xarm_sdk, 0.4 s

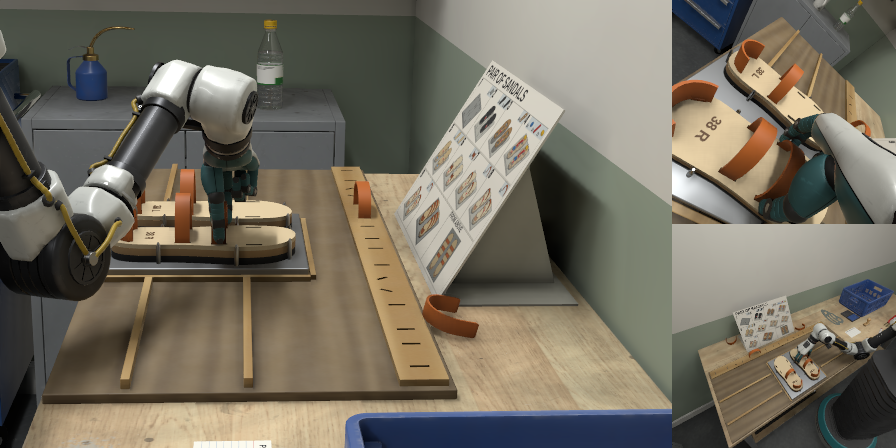R 503 -209 72, 2 -2 -100, 86 50 0, 71, tips 16 4 125, 24 91 126, 6 90 125, -10 43 56, -22 42 51. Base. Camera -787 -993 525, 87 41 -29, 43 -90 3
arm.set_servo_cartesian([503.3, -209.0, 71.7, 179.8, 1.7, 120.2])
arm.set_gripper_position(631)
arm.move_thumb(16.1, 4.4, 124.6)
arm.move_index(23.5, 90.9, 125.7)
arm.move_middle(5.8, 90.4, 125.2)
arm.move_ring(-10.0, 43.0, 56.1)
arm.move_little(-22.0, 42.3, 51.0)
base.move(0.0, 0.0, 0.0)

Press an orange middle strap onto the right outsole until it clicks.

arm.set_servo_cartesian([501.7, -208.4, 59.3, 179.6, 1.8, 120.2])
arm.set_gripper_position(501)
arm.move_thumb(17.1, 45.6, 117.1)
arm.move_index(22.3, 71.0, 124.7)
arm.move_middle(5.7, 67.9, 121.2)
arm.move_ring(-10.1, 43.2, 56.0)
arm.move_little(-21.6, 42.3, 50.9)
